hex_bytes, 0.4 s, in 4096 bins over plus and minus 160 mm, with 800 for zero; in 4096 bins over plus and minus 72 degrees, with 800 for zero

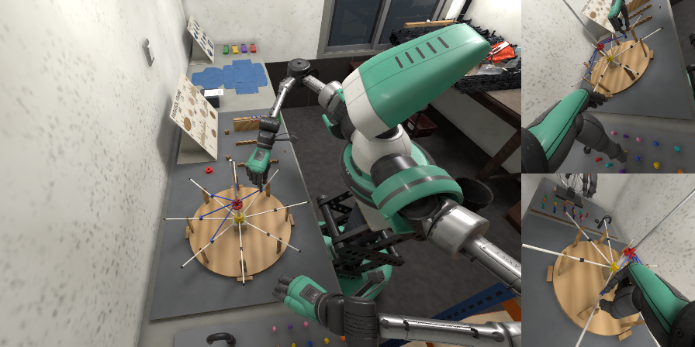R -7 701 606, 3 99 -13, -46 -10 -88, 5, tips 15 32 125, 16 60 125, 7 44 74, -10 40 66, -21 39 60. L 92 650 181, 0 100 -1, 68 0 -73, 96, tips 15 12 123, 21 -106 124, 4 -106 125, -12 -107 122, -28 -104 102. Base. Camera 826, -1 73 69, 100 2 0

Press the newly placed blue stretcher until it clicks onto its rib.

81681C718800800800EF6800800800800800800800800800800800800800800800800800800800800800000800800800800800800800800800800800800800800800800800800
